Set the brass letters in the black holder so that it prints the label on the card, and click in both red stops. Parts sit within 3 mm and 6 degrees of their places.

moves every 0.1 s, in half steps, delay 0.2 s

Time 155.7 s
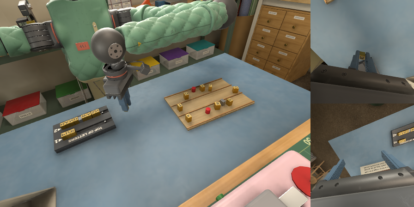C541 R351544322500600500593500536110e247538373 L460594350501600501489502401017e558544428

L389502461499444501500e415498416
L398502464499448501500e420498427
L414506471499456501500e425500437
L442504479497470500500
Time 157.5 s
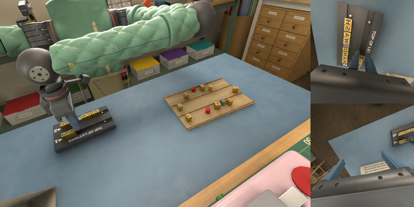C541 R351544322500600500593500536110e247538373 L427597337500600501546500411017e533540405

hold
L500500503
L499504501
L497508503500498500500
L500512503
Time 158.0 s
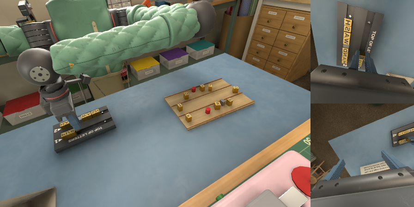C541 R351544322500600500593500536110e247538373 L426597337500600501546500411017e533541404

L500514503
L500514503
L501510501
L501506501
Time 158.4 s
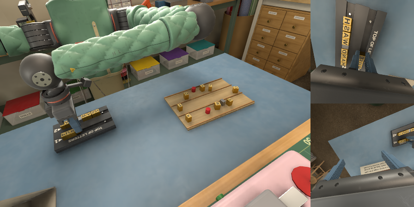C541 R351544322500600500593500536110e247538373 L426601337500600501547501412017e533543404

L500504503
hold
L499498501
hold
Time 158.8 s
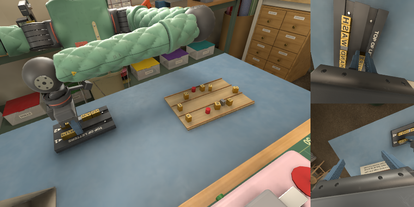C541 R351544322500600500593500536110e247537373 L426602337501600501547500412017e533544404

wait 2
L503500503500500500514
L503500503500500500509
hold
L500498503
